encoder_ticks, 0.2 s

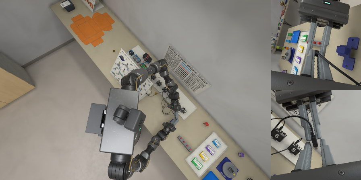R joints 20 6 -63 71 11 10 -35, 538 116 970, 65 76 0, 39 -34 85, 20. L joints 53 46 -92 90 -11 15 -23, 531 139 982, 26 -84 -47, -39 35 -85, 8. Torso joints 930. Base. Camera 87 -95 2284, 2 33 -94, 99 11 6
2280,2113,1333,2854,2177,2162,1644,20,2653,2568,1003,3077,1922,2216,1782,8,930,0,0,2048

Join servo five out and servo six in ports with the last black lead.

2279,2115,1333,2857,2177,2162,1644,20,2656,2583,1009,3084,1918,2219,1796,0,930,0,0,2048
